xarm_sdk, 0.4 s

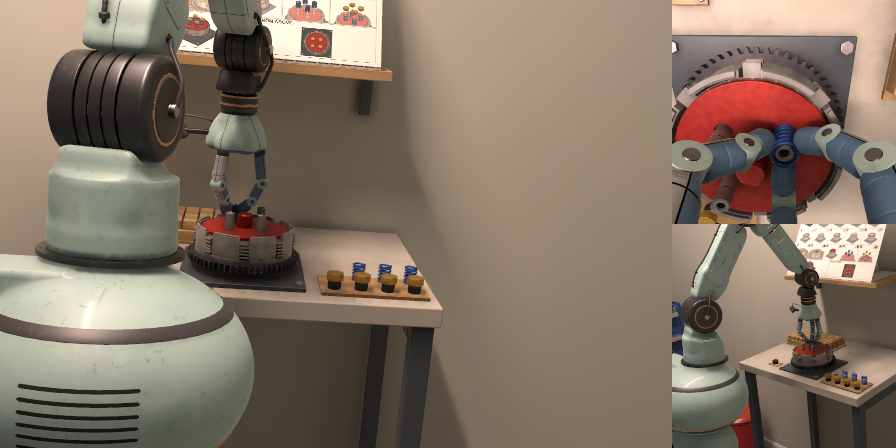R 395 -130 102, 0 0 -100, 87 -50 0, 16, tips 0 -16 146, 15 8 146, -13 7 147. Base. Camera -1035 -135 431, 97 -11 -24, -9 -99 9
arm.set_servo_cartesian([394.6, -130.4, 102.5, 179.9, -0.3, 60.3])
arm.set_gripper_position(97)
arm.move_thumb(0.0, -16.1, 146.3)
arm.move_index(15.0, 7.9, 146.3)
arm.move_middle(-13.3, 7.5, 146.5)
base.move(0.0, 0.0, 0.0)

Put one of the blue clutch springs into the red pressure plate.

arm.set_servo_cartesian([394.6, -130.5, 102.1, 179.9, -0.3, 60.3])
arm.set_gripper_position(170)
arm.move_thumb(0.0, -22.7, 146.4)
arm.move_index(20.7, 10.9, 146.5)
arm.move_middle(-19.8, 11.4, 146.6)
base.move(-0.1, -0.1, 0.0)
